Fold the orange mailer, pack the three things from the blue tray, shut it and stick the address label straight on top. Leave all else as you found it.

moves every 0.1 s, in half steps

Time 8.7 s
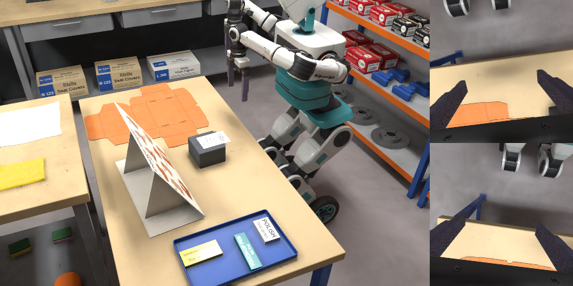C537 R517702691500600500538500407128e514648765 L519711624500600500538500407128e572656572

hold
B504500498
B516500492
B530500485
B544499478
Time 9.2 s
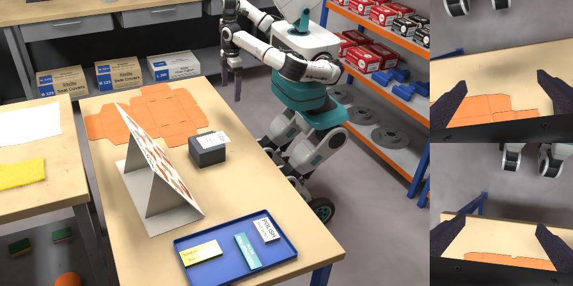C537 R509702691500600500535500406128e510648765 L508711623500600500535500406128e563656571

B553499474
B557498472
B557498472
R501500502 L501500502 B552499474
B543499478
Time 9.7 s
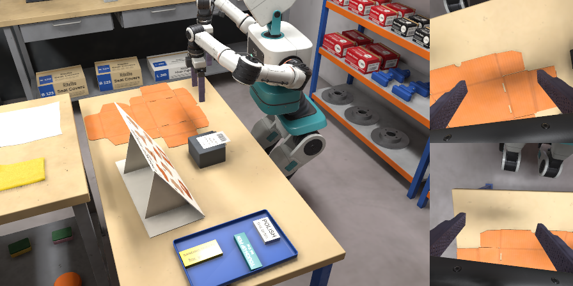C537 R483703691500600500526500403128e490648765 L477711624500600500526500403128e523656567

B531499484
B517500491
R502498499 L502498499
hold
hold
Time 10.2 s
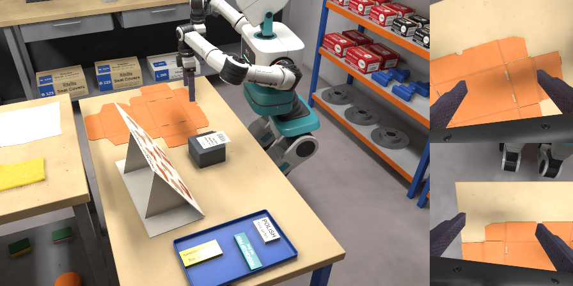C537 R476702692500600500523500403128e485648766 L467711625500600500523500403128e512656566

hold
hold
hold
R470528510500496500468 L516520478500496500468
R439558521500492500460 L533540455500492500460
R427570523500490500460 L539550447500490500460
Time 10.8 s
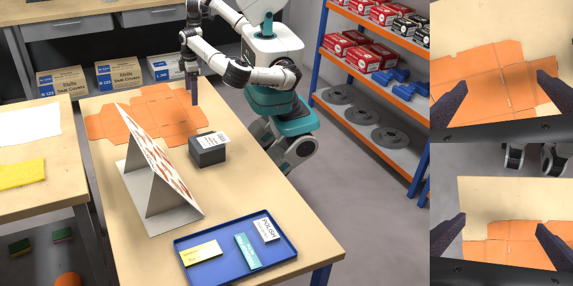C537 R469709694500600500526500403128e483653767 L470715620500600500526500403116e515658561

R428568525500490500460 L537548449500490500460
R428566525501492502460e491534510 L537548449499492498460
R428566525501492502460e492530507 L537548447499492498460
R427566523501490502460e489532504 L539548447500490500460
R432564523501490502460e490528501 L536542452500490500465
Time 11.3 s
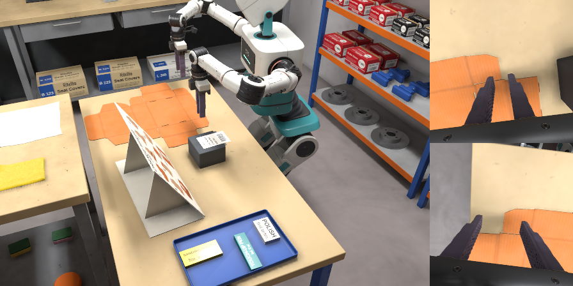C537 R450727701501600500534500406058e480663769 L481729606499600500534500406015e527666547

R458540514501494502460e494518502 L522526471
R487512505499498503460
L502500499
R500498500
hold
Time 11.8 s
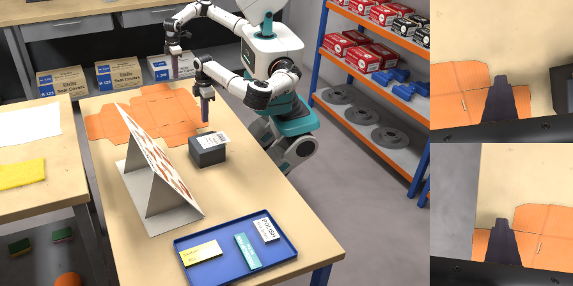C537 R444732702500600500537500407000e479665770 L484732602500600500536500407000e531668544

hold
hold
R501518496 L496516501
R500536494 L495534504
R500542494 L496544506
R502542493 L496542506
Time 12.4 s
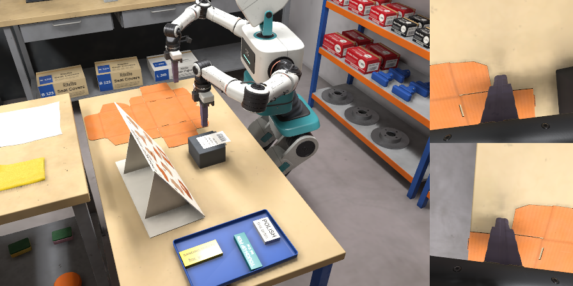C537 R444739701500600500537500407000e478668769 L483739603500600500536500407000e530671544

R501542491500502500500 L496540506
R502538493 L496538506e492508503
R501522496 L497524503
hold
R500504500
hold
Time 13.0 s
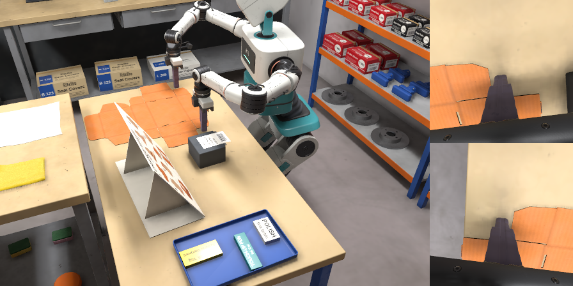C537 R445745700500600500536500407000e476670768 L482745604500600500536500407000e528673545

R501504497
R504504492 L496504508
R506502485 L494502515
R507502483 L493502517
R508500487 L494500515
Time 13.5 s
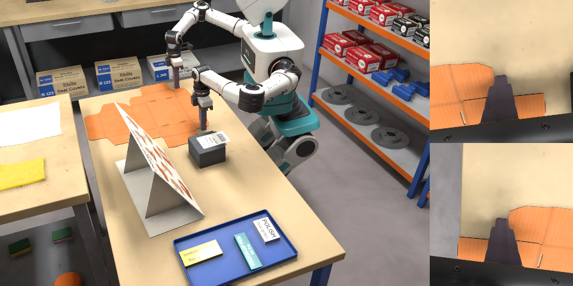C537 R445745698500600500536500407000e475670766 L481745606500600499536499407000e526672546

R523496500500506500500 L496496512502506499500
R542490513497512499500 L498490513503512501500
R550484517497512499500e524490532 L500484517503514501500
R547482513496512499500e526488531 L498482518505514502500
R530478502484508495500 L495476516516510505500
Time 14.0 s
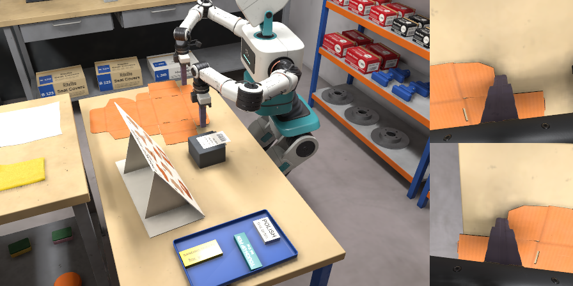C537 R455742702499600499527499404000e480668772 L481742608500600501527501404000e525672547

R514470493471504491500 L497470516528504507500
R507468485467500490500 L498468518533500510500
R506470481467500490500 L496470520535500509500
R505472477467500490500 L493472523533502510500
R504480482474500492500 L496480518525502506500
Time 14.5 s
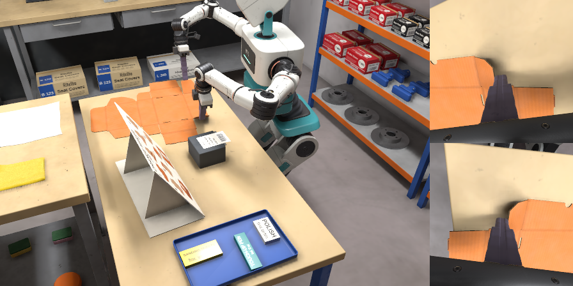C537 R457734699508595471525470408000e488673783 L480734612492596529524530408000e537675540

R499508509513500502500 L503508490488500496500
R490536537549500513500 L510536463451500487500e440466535
R490550533540500512500 L507548466459500491500
R495550516 L503548484
R499532504503500501500 L503532497497500499500
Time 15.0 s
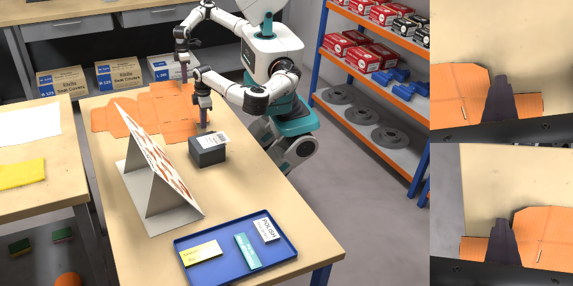C537 R455743704502600493526493404000e484672778 L482743607498600507526507404000e530674544

R500510500
L500500500
hold
hold
hold
R502500489e495490491 L496500512
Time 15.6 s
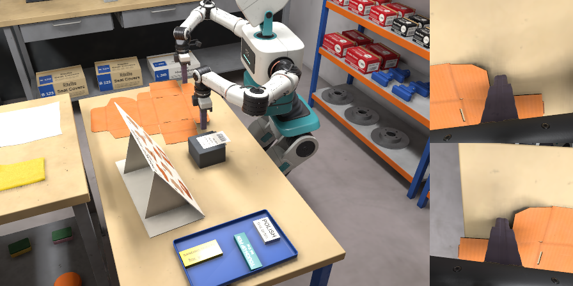C537 R455745704502600493526493404000e483672778 L482745607498600506526507404000e530674544

R505498477497500499500 L493498522503500501500
R505486477486500496500 L491488522514500504500
R505474477472500493500 L493474522528500507500
R507468470463500490500 L491466530537500510500
R509466463461500490500 L491466537539500510500
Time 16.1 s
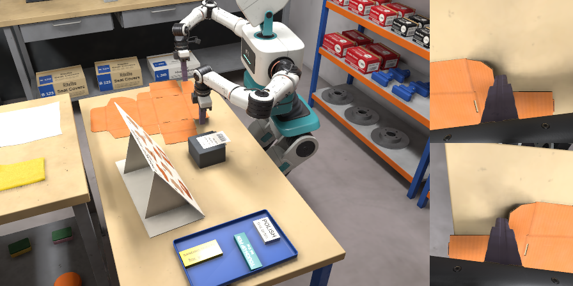C537 R457739699506597477525476406000e487674782 L480739612494597523525524406000e535676541

R511468458472500493500 L490468544528500507500
R511474458486500496500 L490474544514500504500
R511482458 L487482542
R510490456 L489490542e468486517
R511498458 L488496540e467488520
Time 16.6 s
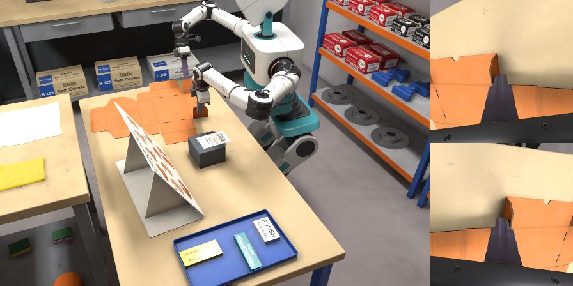C537 R460733687510593464524463410000e485673780 L477733623491593536524537410000e532676542

R510502461e481486475 L490502539e467488522
R510508463504500501500 L490510537496500499500e460492526
R509514465510500503500 L491514535491500499500e456490532
R508520468512500504500 L492520532489500498500
R507526472512500504500 L491524529486500496500
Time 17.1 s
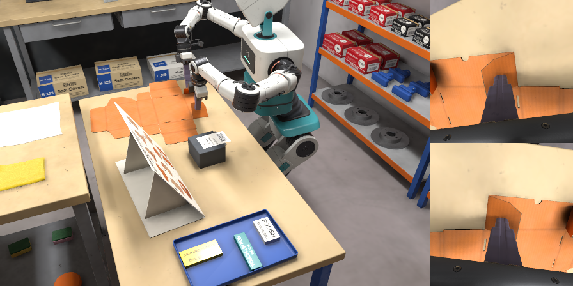C537 R462736678508595470525469408000e478669770 L474736633492595530525531408000e521673550

R506528475512500504500 L492530526486500496500
R507530477513500502500 L493530522489500498500
R505528484509500501500 L497528516491500499500
R503524490505500502500 L498524511496500499500
R501514496 L500514506497500499500
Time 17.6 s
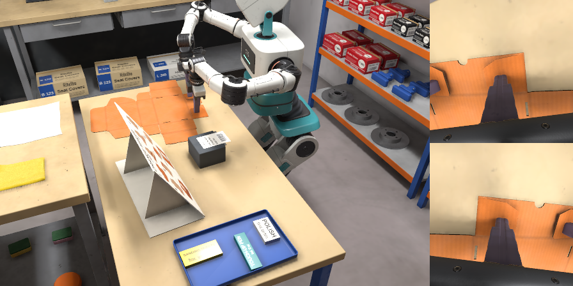C537 R464743673505598480526479406000e473668760 L473743638494598520525521405000e512672558

hold
L499510504
R501504497 L499504503
R499470504495500498500 L501470496506500500500
R495430516492500496500e522478533 L503430484509500501500
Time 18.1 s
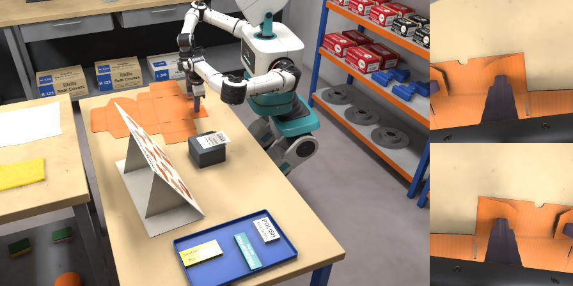C537 R464741673506598479525479406000e473668761 L473741638495598520526521406000e512672558

R488408534497500499500 L507408466503502501500
R476416542505500502500 L502416451496502499500
R441450537511500502500 L468450439490500497500
R406480528513500502500 L431482429486500496500e492486513
R390498525514500504500 L415496424485500494500
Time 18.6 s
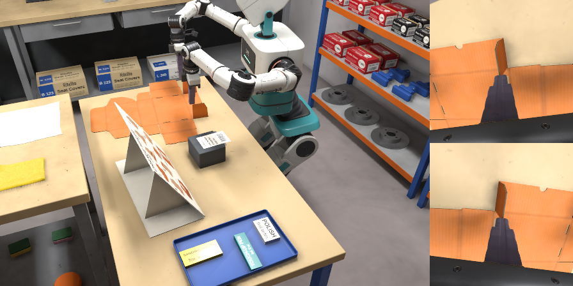C537 R451724682504599484526483405000e476662763 L466724624496599516525517405000e517665555

R388500526514500504500e479494450 L415496424486500496500
R388498524515500506500e478490442 L415498424485500499500
R386498524515500506500 L415502424485500499500
R388508526515500506500 L416508423487500498500
R391520527512500504500 L418518422487500498500
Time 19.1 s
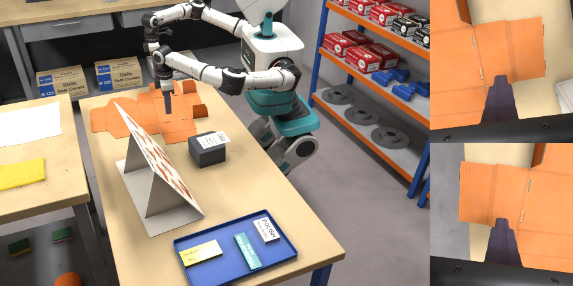C537 R420723689502600496526496404000e469662747 L443724603500600504525504403000e509665564

R400542528508500504500 L427540428
R417558529504500505500 L441558438494498502500
R451544517 L465544459
R483516506
hold
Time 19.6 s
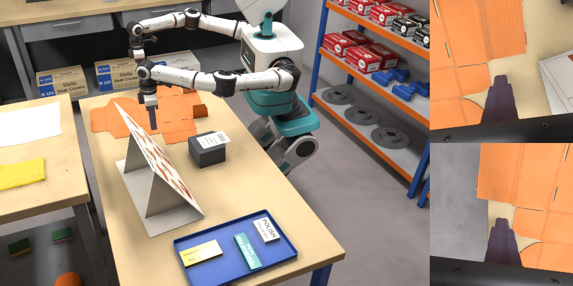C537 R403733694501600500526500403000e465669736 L431733590500600500526500403000e503671570

L500500500
R497506499 L498506501
R500526494 L499526503
R501548489 L498546507
R500556487 L496558508
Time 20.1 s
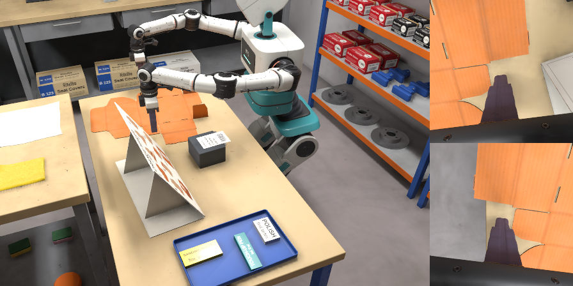C537 R403738693500600500526500403000e465671736 L431738590500600500526500403000e503673569

R502552487 L497554510
R504532486 L498532511
R503512484 L495510516500500500500
R503500484 L495502516
R504498486 L498500511
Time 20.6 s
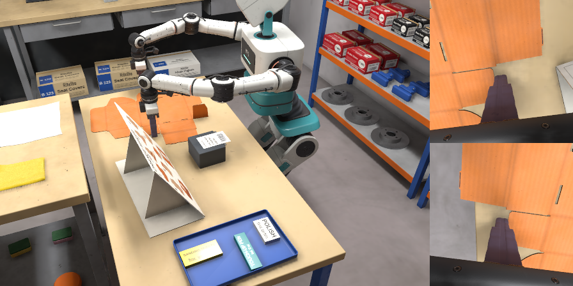C537 R404745689500600500526500403000e464675734 L430745594500600500526500403000e501677571

R503490490 L499490509
R503478490497500499500 L497478510504500501500
R502468489484500495500 L498468511516500505500
R504466486472498493500 L496466514528502507500
R505468484468498492500 L496466518532502508500
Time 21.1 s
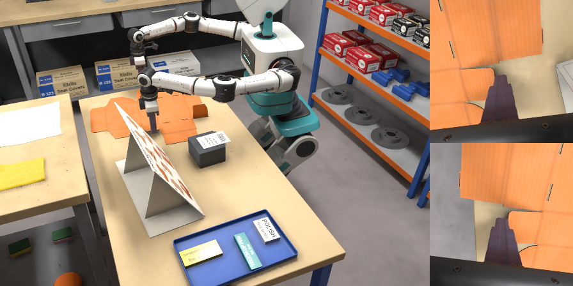C537 R404740688502600491526491404000e465674737 L430740595498600509526509404000e503676568

R505470479465500491500 L495470521533500510500
R507472477467500490500 L493472523533500510500
R504480482477500493500 L496480518525502506500
R498510511514500504500 L503508490488500496500e490484514
R490536539549500513500e500478468 L510536463451500487500
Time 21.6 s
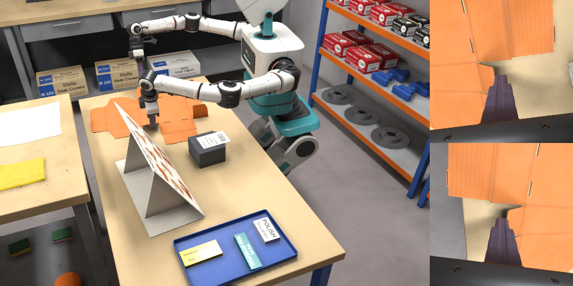C537 R405734685508595471524470408000e465675740 L429734598492595529525530408000e506676564

R490548533540500512500e497488472 L509546465458500489500
R494548515 L503548484
R499534504 L501534496
R500510500502500499500
hold
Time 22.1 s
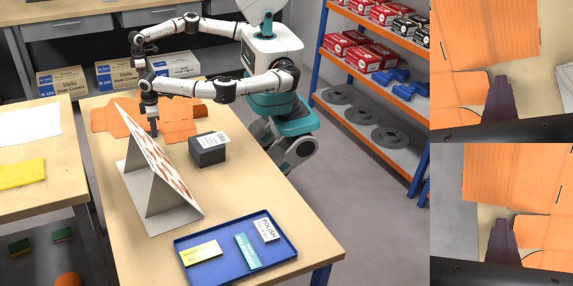C537 R404745690502600494526493404000e465675737 L430745593498600507526507404000e504677568

R500500500
L500500500
hold
hold
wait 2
R502500489 L498500511
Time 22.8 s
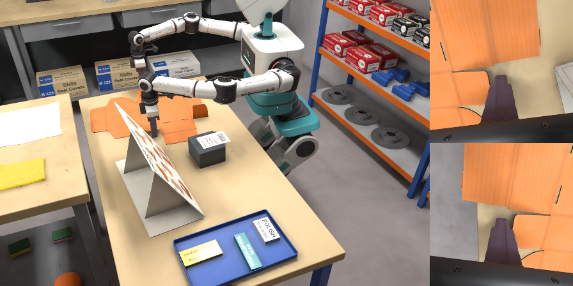C537 R404745690502600494526494404000e465675737 L430745592498600507526507404000e504676568

R505498477497500499500 L495498523
R506488475484500497500 L496488525514500504500
R507474477470500493500 L495474523529500509500
R509466470463498490500 L491466530537502510500
R510466463463498490500 L490466537539502510500
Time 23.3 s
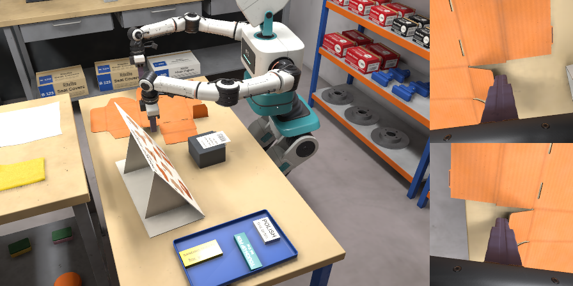C537 R405739685506597476525475406000e465676740 L429739598493597523525524406000e506677564

R511472458474500492500 L490470544528500507500
R511474458486500496500 L490474544514500504500
R512480456 L490482544
R511490458 L490490544
R511498458 L489496542
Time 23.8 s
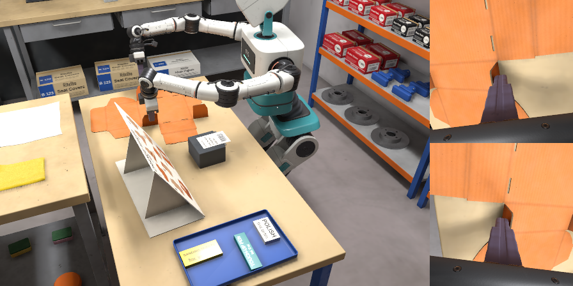C537 R408733674510593464525463411000e465676738 L426734608490593536524537410000e505678566

R510504461 L488502538
R510510463504500501500 L489510536496500499500
R509514465509500501500 L491516535490500497500
R508520468512500504500 L492522532488500496500
R507526470514500504500 L491526530486500496500
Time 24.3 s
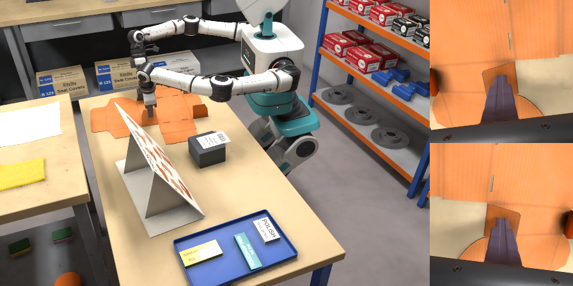C537 R411736663508595470525469408000e464676731 L423736619492595531525532408000e500678575

R508530474514500504500 L492530526486500496500
R507530478512500504500 L495530521487500498500
R505528484510500503500 L497528516489500499500
R502524489 L498524511493500498500
R501514496503500501500 L498514505
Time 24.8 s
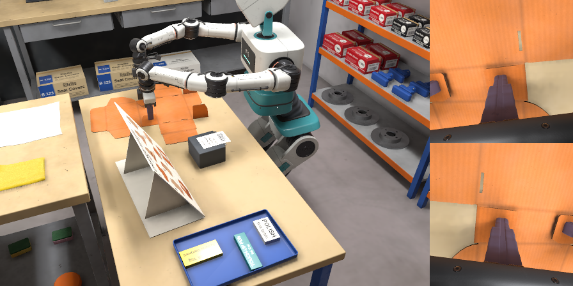C537 R412743658505598480526479406000e464677723 L422743624494598520526520406000e495679584

hold
hold
R499504498 L499502503503500501500
R498470507495500498500 L500468494507500502500
R496430518492500496500 L505428484
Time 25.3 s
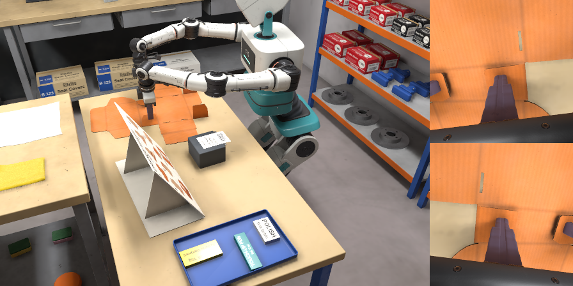C537 R412743658505598480526479406000e464676724 L422742624494598520526521406000e496678583

R495406534497500499500e508454518 L512408468
R495414542505500502510e508450512 L520416459496500499510
R493450530507500502508 L531450474491500505508
R494484515507500502500 L547484501488498515500
R497500503507500502511 L554500509488498519511
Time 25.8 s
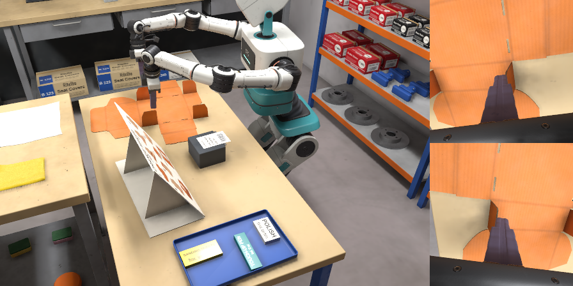C537 R411724666505598482526481405008e466667726 L429724618488598516525519405000e503668572

R499500503507500502500 L563500512488498521500e548474441
R497500503509500501500 L575500516485496524500
R495498504511500502511 L584498518482496527505
R495498504510500503500 L589498518483498529500
R496500506510500503505 L591498519483498529506
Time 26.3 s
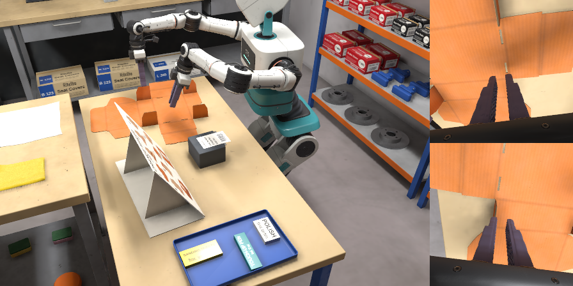C537 R410724667503599490526489404017e466666721 L450723622463593501524510404016e516660559

R496500506511500502500 L594496521481496530500
R497498503511500502506 L594496521481496530506
R496498506510500505500 L594496521480496528500
R496500506508500504500 L575498516483496523500
R499500503504500501500 L539498508491498511500e488474534
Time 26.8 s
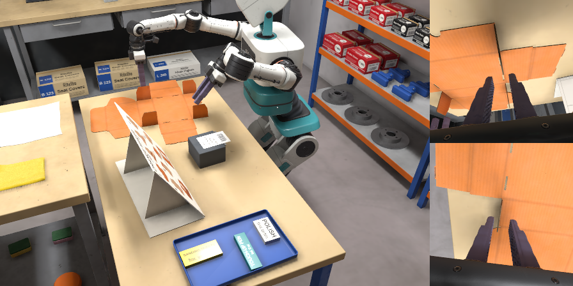C537 R409723669500600499526499403028e467665716 L474722627438577484526501403028e516650566

hold
hold
hold
hold
R498516501500500500496 L500516500500500500496
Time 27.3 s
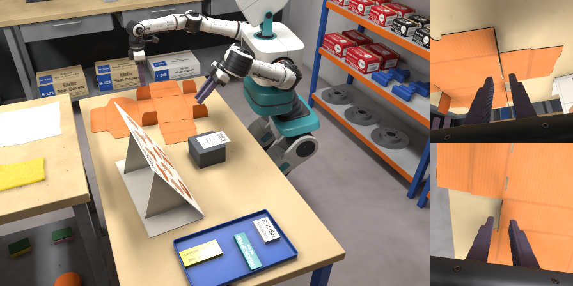C537 R409723669500600500526500404028e467665715 L475722627438577483526500404028e516649567

R498530501 L500532500
R498538501500500500494 L498540501500502500494
R500534500 L498538501500502500494
R501534502500500500494 L500536500500500500494
R501532502 L501534502500500500494
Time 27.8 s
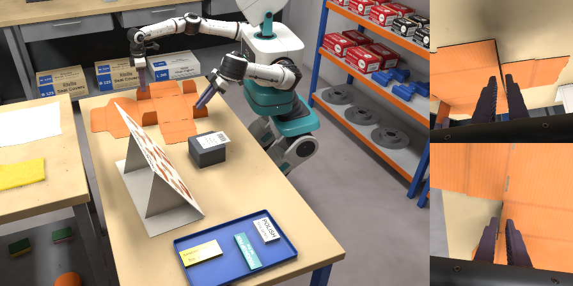C537 R409732669500600500526500404016e466669717 L475732627438577483526500403016e511654568

R500520500500502500494 L500522500
L500506500500500500496
R500500500500500500497
L500500500500500500497
R500500500500500500497
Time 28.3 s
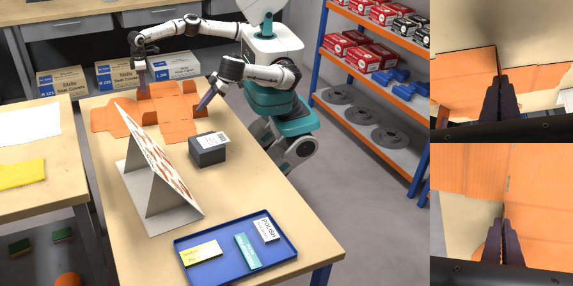C537 R408735669500600500526500403004e465670718 L475734627438576483526500403002e510655569

hold
hold
L500500500500500500497
hold
R500500500500500500504
L500500500500500500504
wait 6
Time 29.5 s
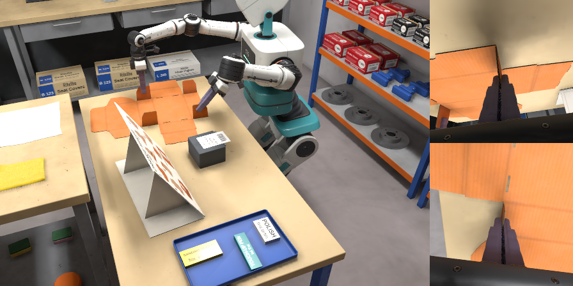C537 R408735669500600500526500403002e465670718 L475734627438576484526500403002e510655569

R503498501498500511500 L495498498502500489500
R507494502493500523500 L490496497504500475500
R510492505490500533500 L488496496508500468500
R513492506490500537500e516462590 L485496494510498463500
R517492507489500542500e523462585 L481496494513498458500
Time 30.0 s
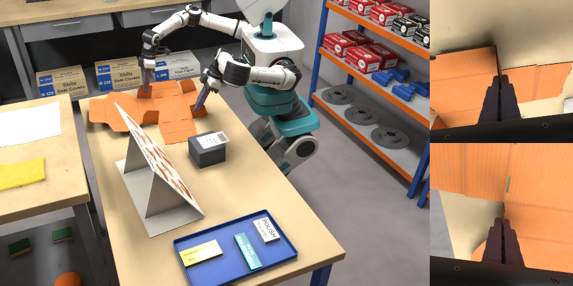C537 R411733670476597494526501403002e467663737 L472733627458590489525500403002e514656562

R520494508487500547500e524476581 L479496495513498451500
R523496507485498549500e524484570 L477498495512498449500
R525498506487498549500e520492552 L477500495513498451500
R525502506488498546500 L477502495513498453500
R525506504489498542500 L477504495513498458500
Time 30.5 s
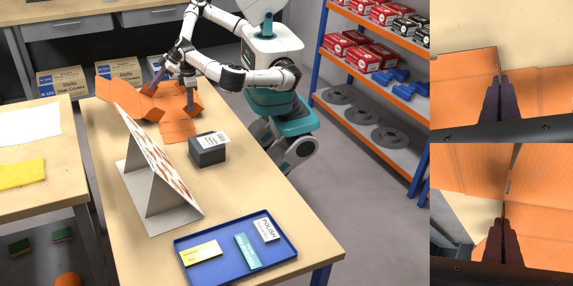C537 R416732671433572483525500403002e473660753 L467733625506600501525500403002e509663565

R520508504490498533500 L482504496509498465500
R518508502495498523500 L484506497506498475500
R518514502501498497500 L484510497502498493500
R520522504508498468500 L482514496498498511500
R527532504514498449500 L477520495495496521500
